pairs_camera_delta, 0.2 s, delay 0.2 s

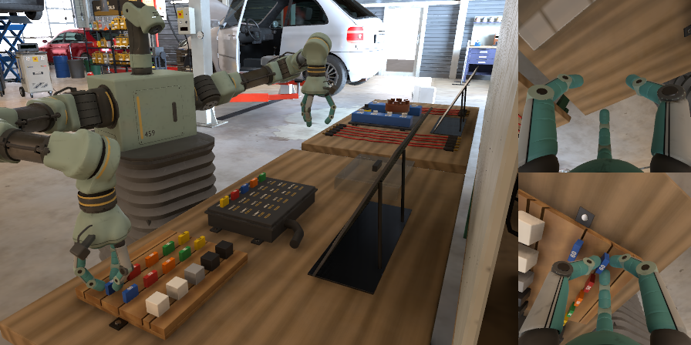R -271 197 716, 0 94 34, -87 -17 47, 16, tips 0 -15 147, 14 8 146, -14 8 147. L 189 -179 1340, 1 94 34, -49 30 -82, 71, tips 0 43 146, 37 -22 146, -37 -22 146. Base. Camera 1334, -1 -94 -34

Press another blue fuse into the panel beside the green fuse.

R: position x=+0 y=+3 z=+1 grip=-16 thumb thumb_x=+0 thumb_y=+24 thumb_z=-14 index index_x=-28 index_y=-16 index_z=-20 middle middle_x=+29 middle_y=-17 middle_z=-21 | L: position x=+0 y=+0 z=+0 grip=+1 index index_x=+0 index_y=+0 index_z=+0 middle middle_x=+0 middle_y=+0 middle_z=+0 | base forward=+0 left=+0 turn_left=+0.0
